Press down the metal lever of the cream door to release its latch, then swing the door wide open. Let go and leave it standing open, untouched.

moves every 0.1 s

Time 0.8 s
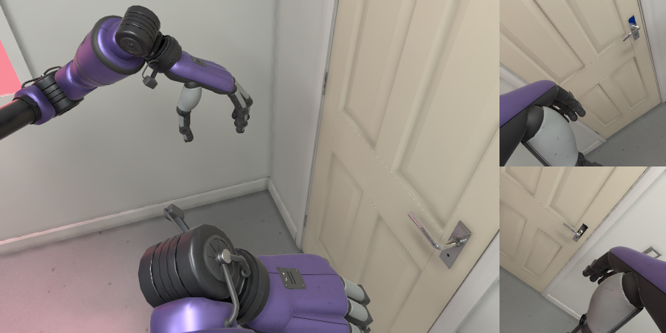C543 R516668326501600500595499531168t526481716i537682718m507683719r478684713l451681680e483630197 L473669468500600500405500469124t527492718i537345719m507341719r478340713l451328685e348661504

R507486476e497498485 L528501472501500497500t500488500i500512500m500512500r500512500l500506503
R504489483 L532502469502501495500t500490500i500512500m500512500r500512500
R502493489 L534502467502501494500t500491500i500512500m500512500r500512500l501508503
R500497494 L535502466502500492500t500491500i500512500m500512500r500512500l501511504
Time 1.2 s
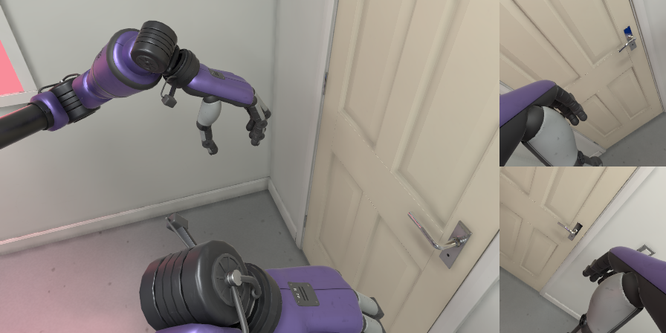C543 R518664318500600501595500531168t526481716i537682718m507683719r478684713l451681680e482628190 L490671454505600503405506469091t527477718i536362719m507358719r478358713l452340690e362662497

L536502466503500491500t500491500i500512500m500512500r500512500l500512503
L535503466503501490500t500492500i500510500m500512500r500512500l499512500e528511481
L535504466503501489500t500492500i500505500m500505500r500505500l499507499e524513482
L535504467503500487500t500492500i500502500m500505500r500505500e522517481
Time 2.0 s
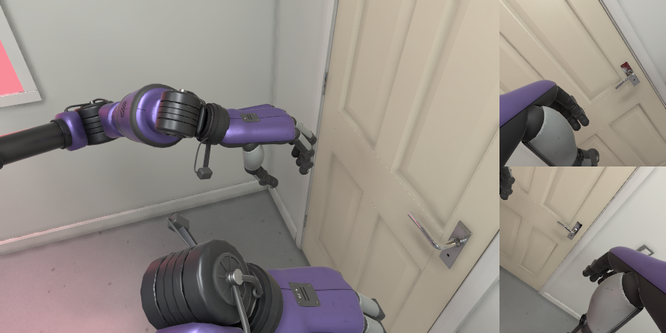C543 R518664317500600500595500530168t526481716i537682718m507683719r478684713l451681680e482628190 L525674426537592513412539472061t527463717i536377719m507374719r478373713l452365691e383672481

L536507469505501482500t500500501i500496501
L536508469505501481500t500497500i500501500e512529477
L536509470505501481500t499502500i500497500e511530476
L537510472505501480500e511532474
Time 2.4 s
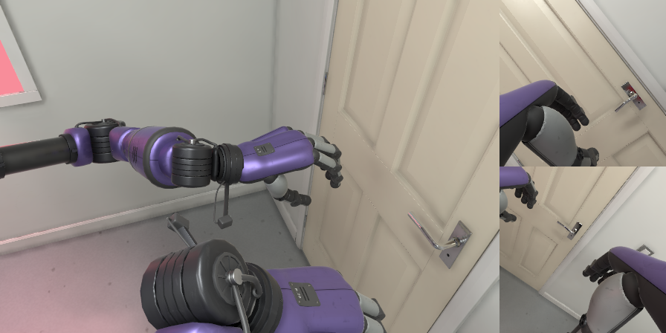C543 R518664317500600500595500530168t526481716i537682718m507683719r478684713l451681680e482628190 L543676414558579520425562476060t526461717i536375719m507374719r478373713l452369691e389682472

L538512473505501480500e510534471
L538512475505501480500e510534468
L538513476506501480500e510533466
L539514478506501481500e512530463
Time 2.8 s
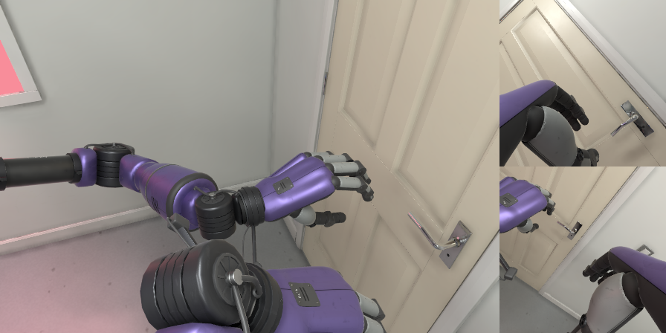C543 R518664317500600500595500530168t526481716i537682718m507683719r478684713l451681680e482628190 L562680404577558526444581482062t526462717i536374719m507374719r478373713l452369691e394694459

L542515480505502482500e515526459
L542516483504502485500e517518459
L539516487503501489500e519509461
L534513492501501493500e520502465
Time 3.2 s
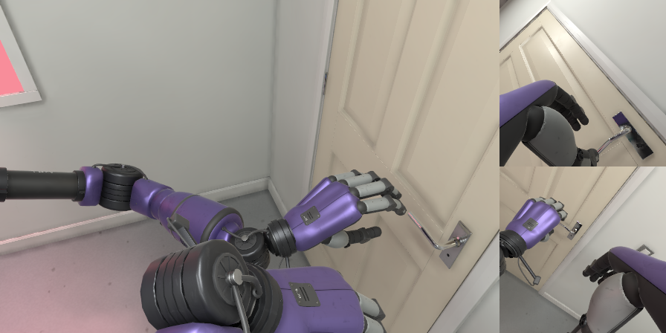C543 R518664317500600500595500530168t526481716i537682718m507683719r478684713l451681680e482628190 L579685398585543529459590487062t526462717i536374719m507374719r478373713l452369691e401700443

L530511497e518497470
L524509500e516494476
L519507502
L512505503
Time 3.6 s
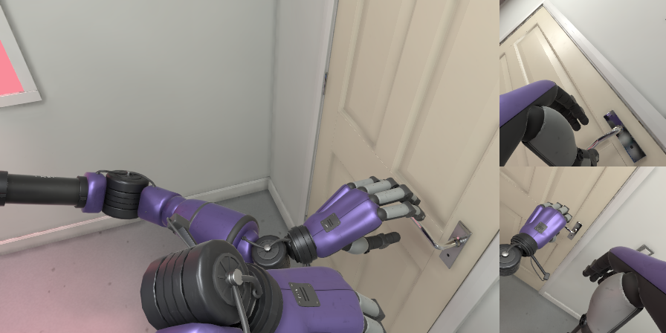C543 R518664317500600500595500530168t526481716i537682718m507683719r478684713l451681680e482628190 L592690397587541528461591487062t526462717i536374719m507374719r478373713l452369691e407699434

L507503504
L503501503
hold
L498499500
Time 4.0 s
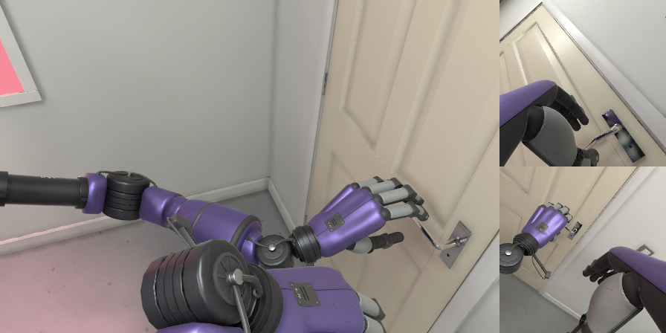C543 R518664317500600500595500530168t526481716i537682718m507683719r478684713l451681680e482628190 L594691398587541528461591487062t526462717i536374719m507374719r478373713l452369691e408698433

hold
hold
hold
hold
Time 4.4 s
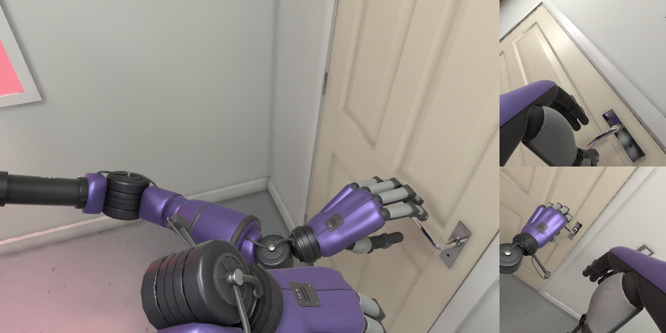C543 R518664317500600500595500530168t526481716i537682718m507683719r478684713l451681680e482628190 L594691398587541528461591487062t526462717i536374719m507374719r478373713l452369691e408698433

R497498499 L498497499
hold
hold
R499498500
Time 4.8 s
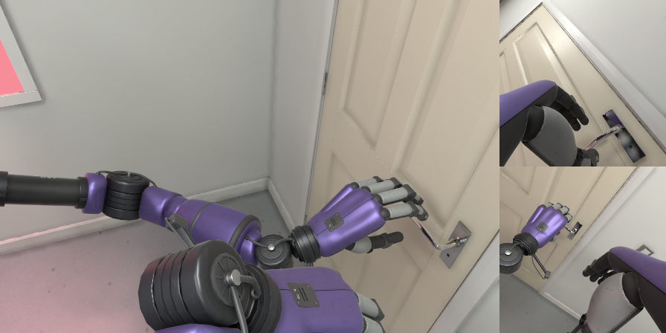C543 R518663317500600500595500530168t526481716i537682718m507683719r478684713l451681680e482628190 L594691398587541528461591487062t526462717i536374719m507374719r478373713l452369691e408698433

hold
L499499500t500496500i500505500m500505500r500505500l500505500
L501500501t500489500i500512500m500511500r500512500l500512500
L504501501t500489500i500512500m500512500r500512500l500512500
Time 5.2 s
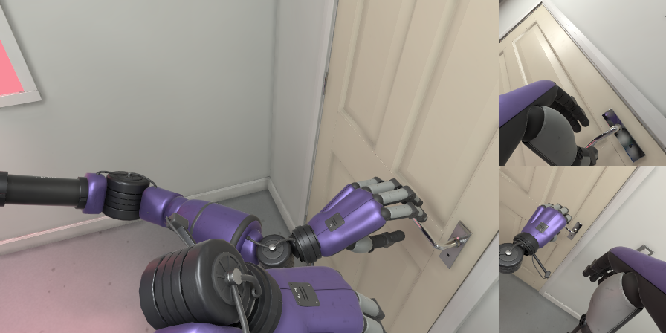C543 R518663317500600500595500530168t526481716i537682718m507683719r478684713l451681680e482628190 L595691398587541528461591487047t526455717i536382720m507382719r478381713l452378691e408698433

L508504503t500490500i500512500m500512500r500512500l500512500
L511506504t500491500i500511500m500510500r500510500l500510500
L513507505t500491500i500505500m500505500r500505500l500505500
L514507506t500502500m499500500r500504500l500504500
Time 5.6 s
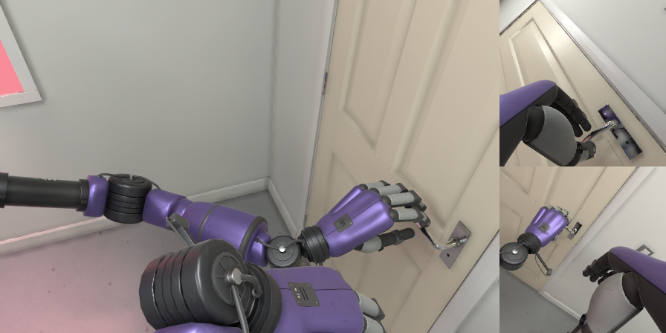C543 R518663317500600500595500530168t526481716i537682718m507683719r478684713l451681680e482628190 L601695400587541528461591487024t526443717i536393720m507393719r478392713l452389691e411697429

L514507506t501496499i500505499m500503500
L513506505t500498500i500502500m500502500
L511504504t500494499i500503499m500501499
L507503502500500499500t501489497i500505498m500502498
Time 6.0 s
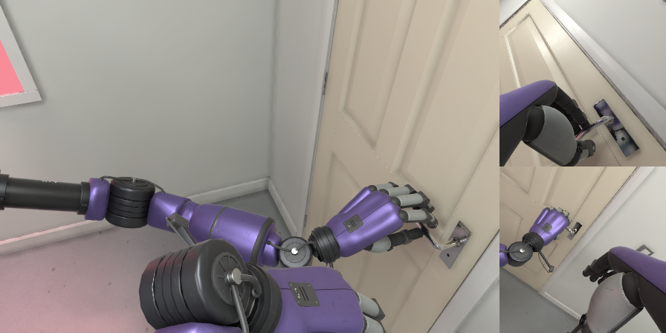C543 R518663317500600500595500530168t526481716i537682718m507683719r478684713l451681680e482628190 L607698402587541528461591487020t527442717i536396719m507395719r478394713l452391691e414694423

L501503501498500499500t501486496i500508498m500504499e510491482
L498504500495500498500t499503502i500497501m500500501
R498499500 L497506499492500497500t499506502i500496501m500498501
L497511497489500497500t499509503i500494502m500498501
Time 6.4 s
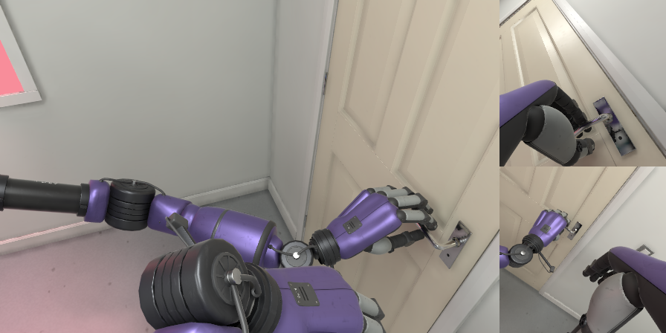C543 R518663317500600500595500530168t526481716i537682718m507683719r478684713l451681680e482627190 L608701402588540523464591479017t526439717i536397719m507395719r478393713l452391691e414694421

L497513496488499496500
L497513496487499495500
L498513494486499495500r500504499
L498514493485499495500r500505498e512492469
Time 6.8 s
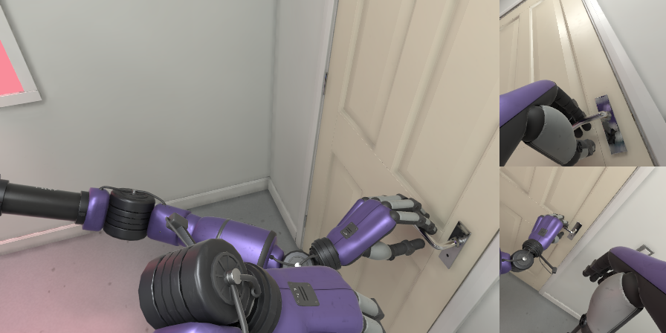C543 R518663317500600500595500530168t526481716i537682718m507683719r478684713l451681680e482627190 L608706400591538515470587460022t526441718i537392720m507395719r478390714l452391691e415697415

L498513491486499495500i500504499r500506498e513487470
L499511491486499496500e513487467
L499510490486499496500i500507498r501507498e513486462
L498510489487499496500i500508498e513485461
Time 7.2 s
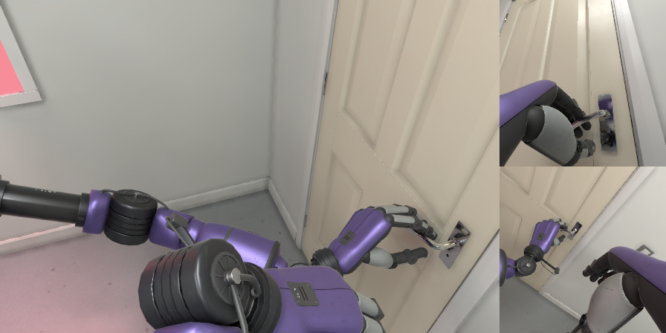C543 R518663317500600500595500530168t526481716i537682718m507683719r478684713l451681680e482628190 L609710397594533507477578441023t526441718i537391720m507395719r477391714l452391691e417694410

L498509489489499497500i500509497r502508497e513486462
L498507489491499498500e510487462
L497504491495499500500i499510497r501506498e510489465
L497502494497499500500e509490468
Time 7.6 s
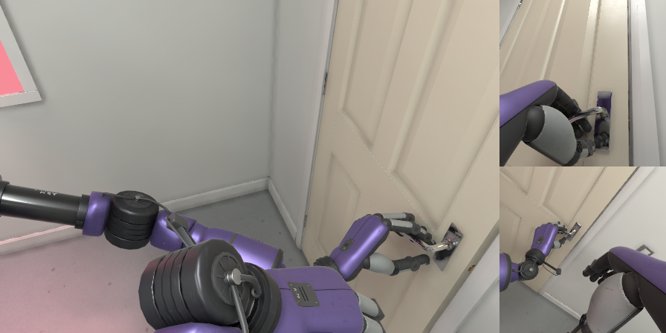C543 R518663317500600500595500530168t526481716i537682718m507683719r478684713l451681680e482628190 L609712394595530503480571432018t526441718i537399718m507396718r479397711l452391691e419692406

Li499503500r500502500e508491470
Li500502501m500498501
L498502496i500501501r500502500
Li500500501m500498501r500501500
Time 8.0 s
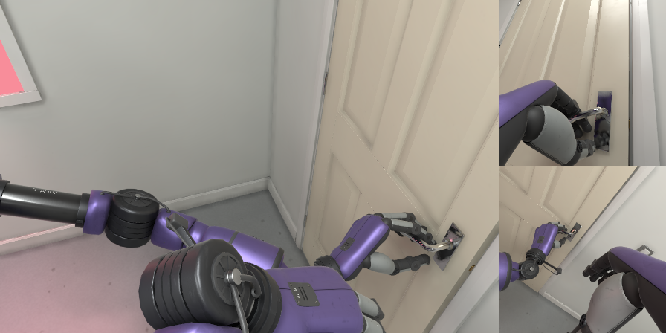C543 R518663317500600500595500530168t526481716i537682718m507683719r478684713l451681680e482628190 L610712395595531502479570432019t526441718i537398718m507395719r478396712l452391691e420690406

Lt500502500i499498501m500496501r500499500l500498500
L493502494i499497501r500498500
L489502494500500499500i499496501m500496501r500498500
L482502494500502499500i500497501m500497500r500499500
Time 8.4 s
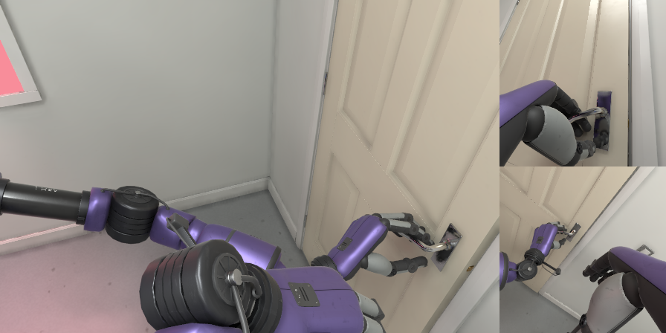C543 R518664317500600500595500531168t526481716i537682718m507683719r478684713l451681680e482628190 L607713394595532501477570432024t526443718i536395719m507392720r478392713l452389691e418692410

L476501494501503499500i500497501
L471500495503504500500
L469499497504505500500i500497501m500501500
L466498499507507502500m500502500r500502499
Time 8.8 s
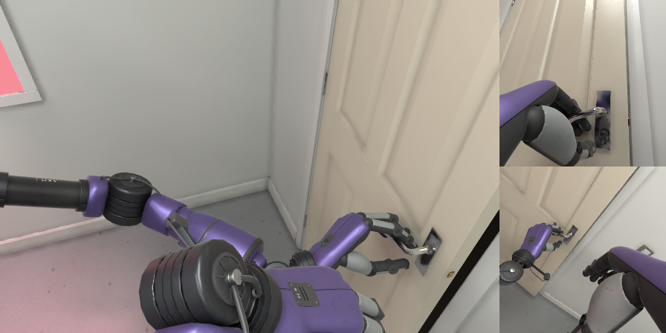C543 R518663317500600500595500531168t526481716i537682718m507683719r478684713l451681680e482628190 L595712392593535495470572437025t526443718i537394719m507391719r478391713l452389691e410697429

L463495502510509505500e474509543
L464490505512510507500
L466489506512510507500i500498501
L469488506512510507500r501503499
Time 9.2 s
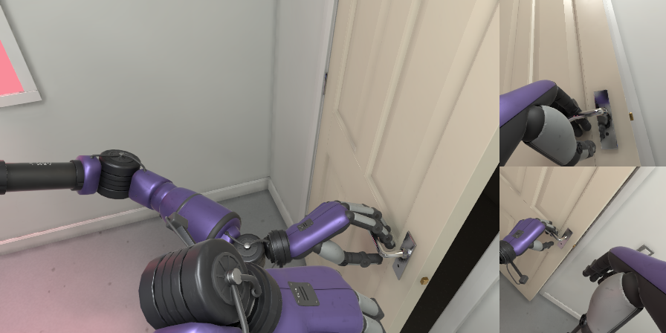C543 R518663317500600500595500531168t526481716i537682718m507683719r478684713l451681680e482628190 L581710394588546491455576453024t526443718i537393719m507393719r478391713l452389691e398696452

L471488505513510509500e487470539
L472486506513509510500e490461536
L471485505513509510500r500502500e491457533
L471485504513509511500i500501499r500499501e493453529
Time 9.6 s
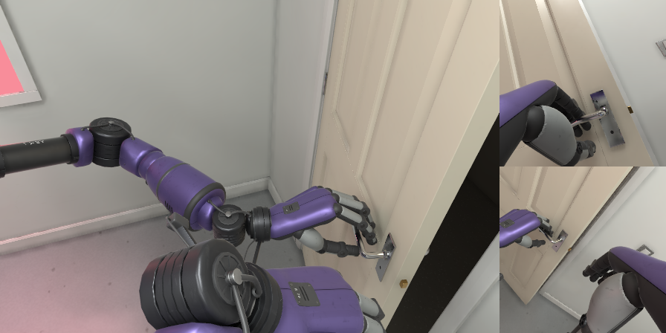C543 R518663317500600500595500531168t526481716i537682718m507683719r478684713l451681680e482627190 L566705396579561491439576478025t526443718i537391720m507393719r479394712l452389691e391681470

L471486505513508512500i500502499e494449526
L470486505512508514500
L467486504512508515500
L462485505510508515500r500502499e493439516
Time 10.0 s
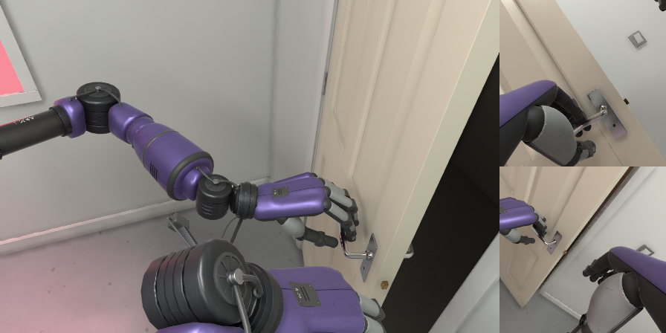C543 R518664317500600500595500530168t526481716i537682718m507683719r478684713l451681680e482628190 L552701398566575496425566498024t526443718i537393719m507393719r478389714l452389691e386659482

L458488505507508516500r500503499e489437515
L455491508505508517500r500504498
L453495510503509518500r500504498
L452496512502509518500r500504498
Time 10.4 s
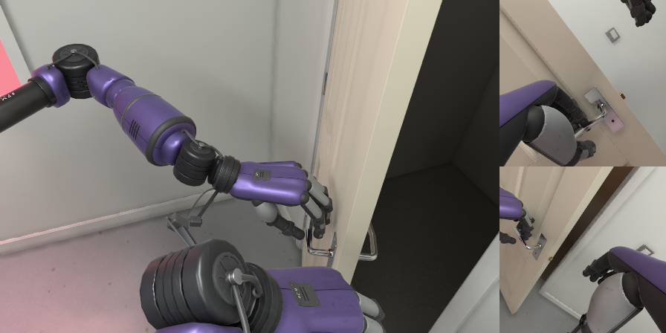C543 R518663317500600500595500530168t526481716i537682718m507683719r478684713l451681680e482628190 L532699402547588494413547513024t526443718i537393719m507393719r478391713l452389691e376634491

L451496514502509516500r500504499e479449507
L450497516502509512500r500504499e475458508
L450499518502509509500e471470510
L449501520501509507500r501507498e468479511
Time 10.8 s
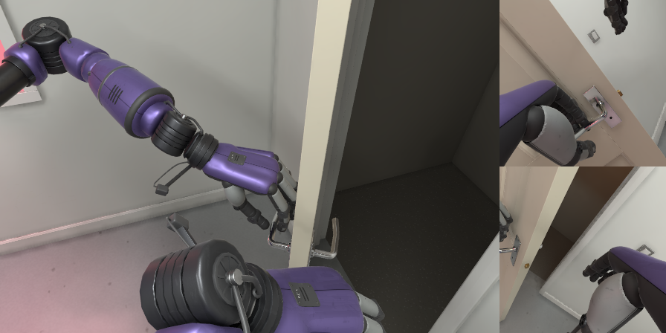C543 R518664317500600500595500531168t526481716i537682718m507683719r478684713l451681680e482628190 L510698409535593491411537527025t526443718i537393719m507391720r477388714l452389691e360619498

L450502522501509505500m500501499e466483511
L450502524501508505500r501509497e466484509
L451502525501508505500i500499500m500501498r501509497l500499500e466483507
L455502526501508505500
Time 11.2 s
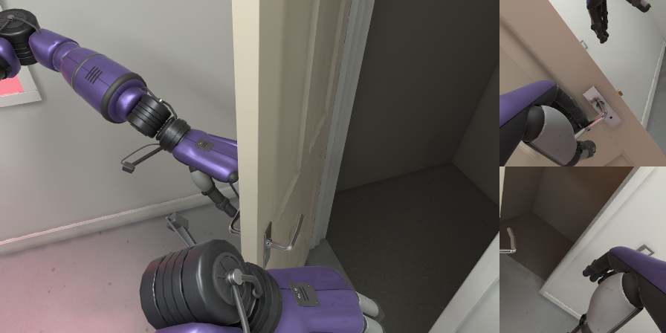C543 R518663317500600500595500531168t526481716i537682718m507683719r478684713l451681680e482628190 L488698419535593486416537539025t526443718i537393719m507392720r477389714l452388691e336617507

L459502525501507506500r502510496
L461501526501506506500t500502500i500499500m500499498r502509496l500499500e475512506
L460501528502506506500e472528508
L458501532502506506500t500503500i500498500m500497498r501508496l500498500
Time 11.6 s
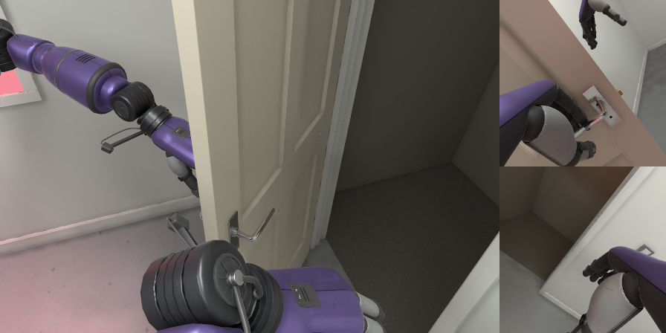C543 R518664317500600500595500531168t526481716i537682718m507683719r478684713l451681680e482628190 L471699430533593483421537549028t526445718i537392719m507390719r478387714l452387691e313625511

L457501535501506506500
L458501537501506505500t500503500i500497500m500497498r501509496l500497500
L460501538501506505500r501510496
L462500540501506505500t500503500i500497500m500496499r501509496l500497500
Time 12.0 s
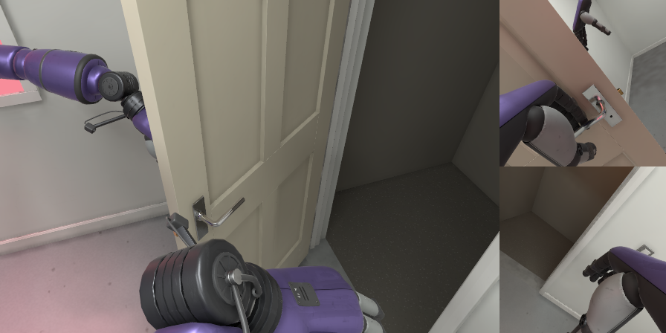C543 R518663317500600500595500531168t526481716i537682718m507683719r478684713l451681680e482628190 L453699446531593479428538558033t526448718i537389719m508389719r478384713l452384691e292636512

L463500541502505504500m499495499r501510496
L464501543502505502500t501503500i500497500m499494499r501509496l500497500
L465501545502505501500m499494500
L466501546502505500500t500502500i500497500m499493500r501509496l500497500
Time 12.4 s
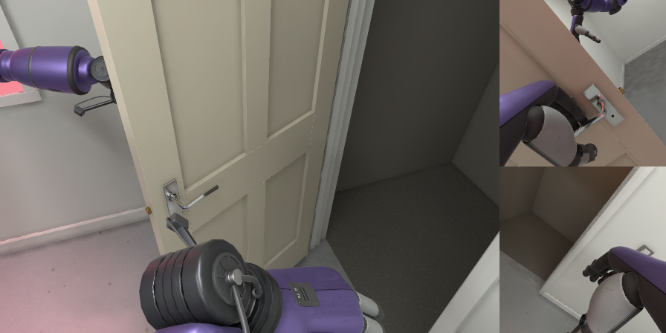C543 R518663317500600500595500531168t526481716i537682718m507683719r478684713l451681680e482628190 L438699464534591477436541565040t526451718i537385719m507385718r478385712l452381691e275642509

L467502547502506499500m500494501r501508497
L469504547501506499500t500502500m500494501r501506498
L471504548501506499500r501505498
L473505549501507498500m500497501r501503499e511501503
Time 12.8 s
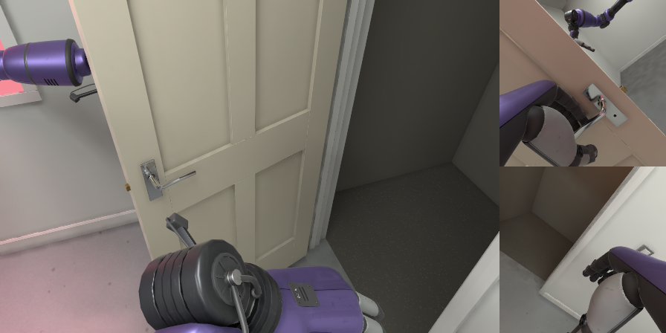C543 R518663317500600500595500530168t526481716i537682718m507683719r478684713l451681680e482628190 L426700484540588473446546571045t526453718i537384719m507380719r479386711l452379691e266644506

L475505548501507498500m500499501r500503499e518500505
L478505545501506500500m500500501r500501500
L482503542501506501500
L484503539501506501500m500501500r500499501
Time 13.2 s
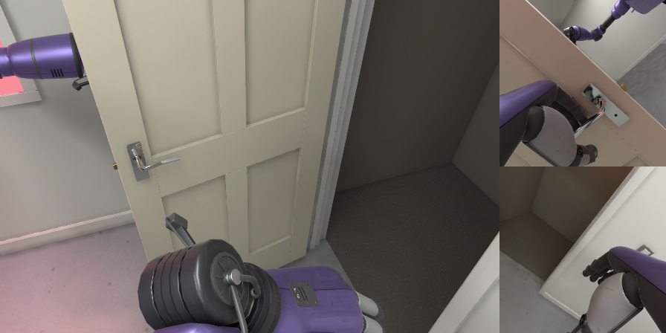C543 R518663317500600500595500530168t526481716i537682718m507683719r478684713l451681680e482628190 L418700502543584467457551575045t526453718i537384719m507381719r479387711l452379691e267645506

L487503535502505502500m500501500
L489503532502505503500m500502500r499497501
L491502528502504503500r499498501
L493502525502503503500m500502500r500497501e536491509
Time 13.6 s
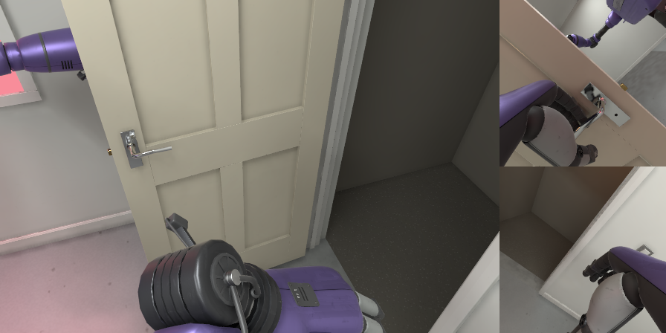C543 R518663317500600500595500530168t526481716i537682718m507683719r478684713l451681680e482628190 L414700514541584464463551577044t526453718i537384719m507382719r478384712l452379691e275643508

L494501519502503503500e534491509
L496500513e530493508
L497502506e523496506
Lm500498500
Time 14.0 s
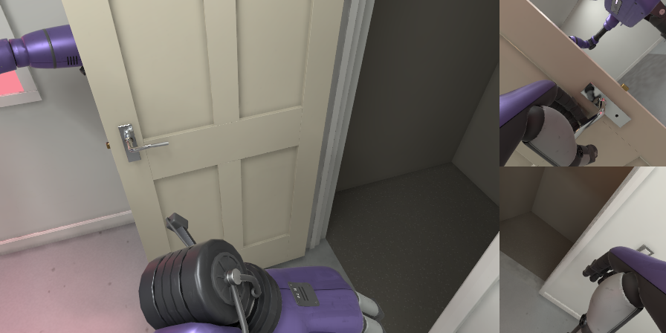C543 R518663317500600500595500530168t526481716i537682718m507683719r478684713l451681680e481627190 L412701521539584463464551578043t526453718i537384719m507385719r479383713l452379691e280641510

hold
hold
hold
hold
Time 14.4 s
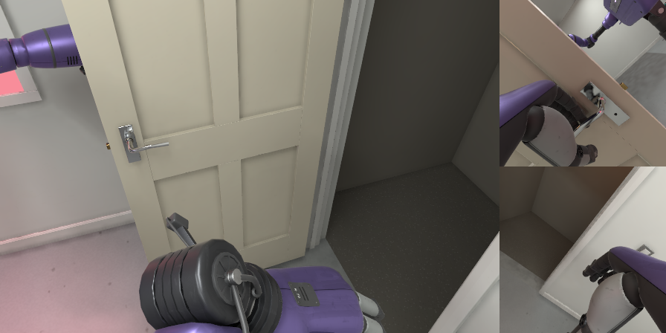C543 R518663317500600500595500530168t526481716i537682718m507683719r478684713l451681680e482627190 L412701521538585465464549579044t526453718i537384719m507383719r479383713l452379691e280641510

L498500499
hold
L498500500500501500500
hold
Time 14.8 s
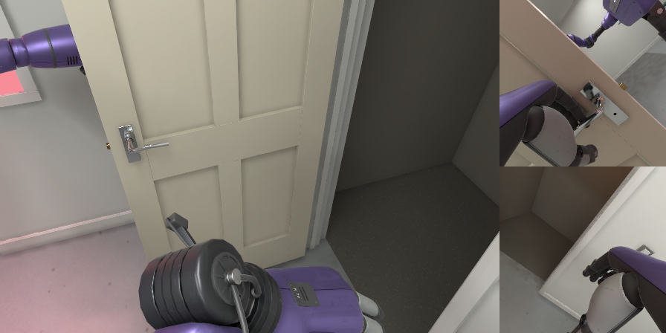C543 R518663317500600500595500530168t526481716i537682718m507683719r478684713l451681680e482627190 L412701521538585465464549580044t526453718i537384719m507383719r479383713l452379691e280641510

hold
L498494500
L497487502501499500500
L496479505502497499500
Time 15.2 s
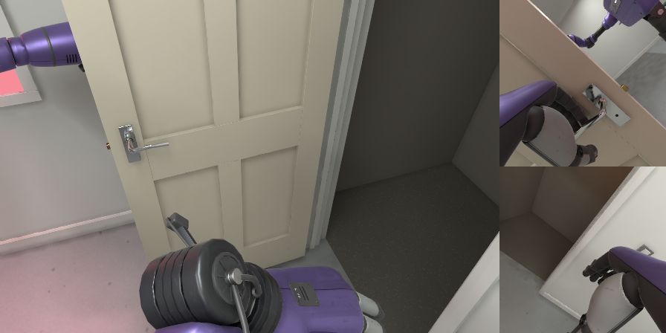C543 R518663317500600500595500530168t526481716i537682718m507683719r478684713l451681680e482627190 L411698522538586466463548580044t526453718i537384719m507383719r479383713l452379691e279641510

L494475506504496497500t500504500i500495500m500496500r500495500l500495500
L491472508506493495500t500513500i500487500m500488500r500487500l500487500
L489471509507491494500i500487500m500488500r500488500l500487500e480508493
L487471511508490493500i500492500
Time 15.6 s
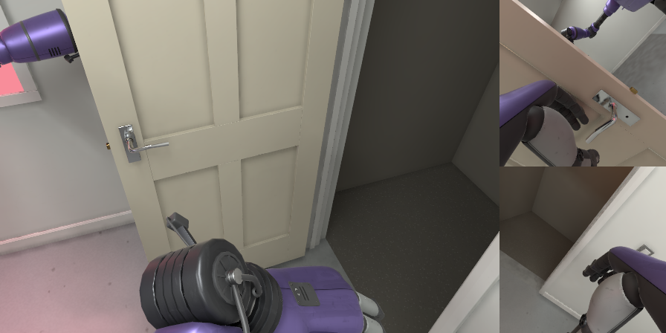C543 R518664317500600500595500530168t526481716i537682718m507683719r478684713l451681680e482628190 L409687527546586480457542580068t526465718i537371719m507371719r478370713l452366691e268643506

L487474513509490492500
L487476514508491492500e483512492
L486480514506492493500e488512494
L487484515504494494500e495509497
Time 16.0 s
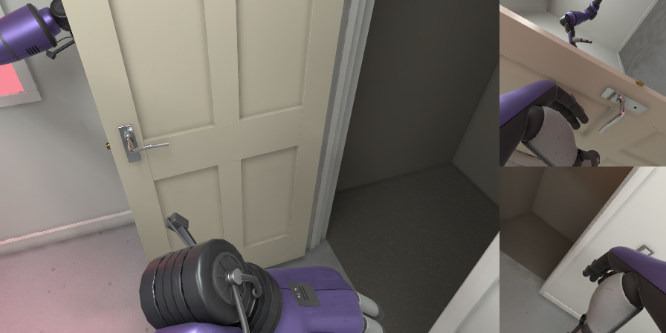C543 R518663317500600500595500530168t526481716i537682718m507683719r478684713l451681680e482628190 L404677535556583498449536578070t526466718i537370719m507370719r478369713l452365691e254650501

L488487513502497496500e504500502
L492492510501499498500
L495495507
hold
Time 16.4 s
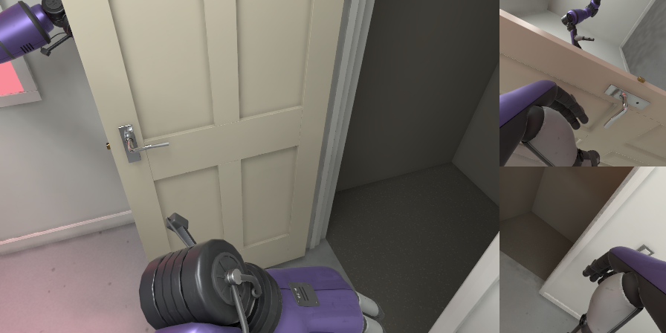C543 R518663317500600500595500530168t526481716i537682718m507683719r478684713l451681680e482628190 L401674539558581500448537577070t526466718i537370719m507370719r478369713l452365691e252652499

hold
hold
L499499499
hold
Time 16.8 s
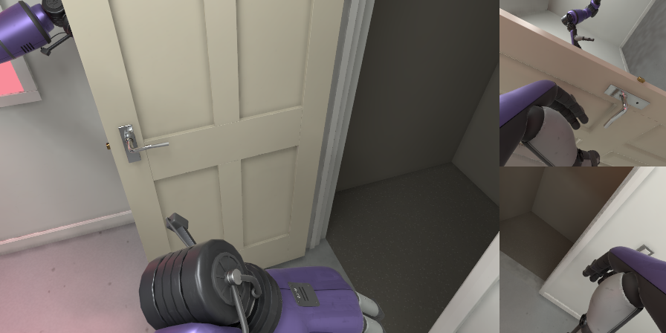C543 R518663317500600500595500530168t526481716i537682718m507683719r478684713l451681680e482628190 L401674539558581500448536577070t526466718i537370719m507370719r478369713l452365691e252652500

hold
hold
hold
hold
